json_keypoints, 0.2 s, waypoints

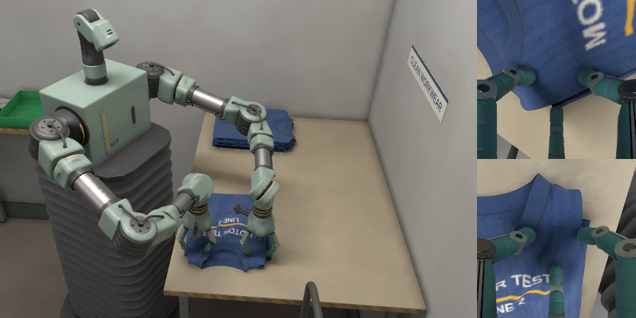R 382 -12 837, -1 1 -100, -100 7 1, 56, tips 0 -36 147, 31 18 147, -31 18 147. L 556 77 837, 0 0 -100, -43 90 0, 56, tips 0 36 147, 31 -18 146, -31 -18 147. Base. Camera 974 -894 1936, -38 72 -58, 87 49 4
{"right": {"points": [382.9, -12.6, 956.7, 419.6, -14.8, 836.3, 344.1, -9.2, 837.0], "thumb": [0.0, -35.7, 147.0], "index": [30.9, 18.0, 146.9], "middle": [-31.2, 18.1, 146.5]}, "left": {"points": [556.7, 77.1, 956.5, 540.2, 111.3, 836.5, 572.7, 43.0, 836.5], "thumb": [0.0, 36.1, 146.8], "index": [31.0, -17.9, 146.5], "middle": [-31.0, -17.8, 146.6]}, "base": [0.0, 0.0, 0.000]}

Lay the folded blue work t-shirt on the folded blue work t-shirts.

{"right": {"points": [383.1, -12.6, 951.1, 420.0, -14.7, 830.9, 344.5, -9.1, 831.4], "thumb": [0.0, -35.8, 147.0], "index": [31.0, 18.1, 146.8], "middle": [-31.3, 18.0, 146.5]}, "left": {"points": [556.9, 77.2, 951.8, 540.6, 111.4, 831.8, 573.1, 43.0, 831.8], "thumb": [0.0, 36.2, 146.8], "index": [31.0, -18.0, 146.4], "middle": [-31.3, -17.6, 146.5]}}
